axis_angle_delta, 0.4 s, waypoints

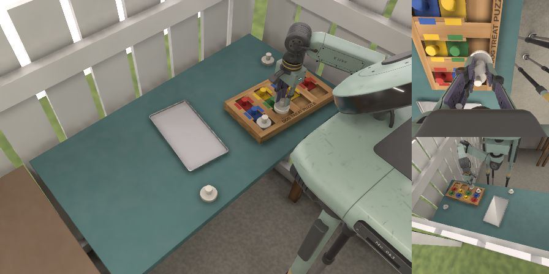R 516 -173 117, 0 1 -100, -100 2 0, 21. Base. Camera -24 569 996, 50 -38 -78, -61 -80 0

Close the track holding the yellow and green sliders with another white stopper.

position: 0.4 -1.8 -2.4; rotation: -0.78 -0.63 -0.03 0.5; gripper: 1.6
base: 0.0 0.0 0.0
